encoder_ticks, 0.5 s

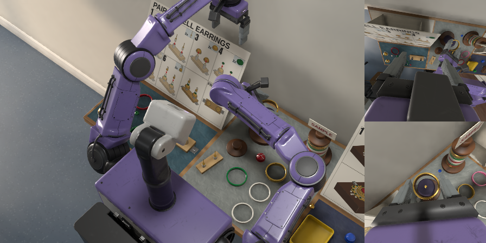R joints 104 2 88 86 -69 -134 -23, 544 33 156, 61 -35 -71, -49 -87 1, 67. L joints 149 7 26 47 30 -134 64, 551 204 375, 0 0 -100, 0 -100 0, 94. Torso joints 668. Base. Camera -253 -454 1445, 37 42 -83, 68 -73 -7
3231,2066,3044,3027,1267,528,1782,67,3740,2133,2347,2585,2385,525,2773,94,668,0,0,2048

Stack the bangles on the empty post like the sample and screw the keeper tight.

3208,2074,3052,3036,1226,546,1757,62,3740,2133,2347,2586,2385,525,2773,94,668,0,0,2048
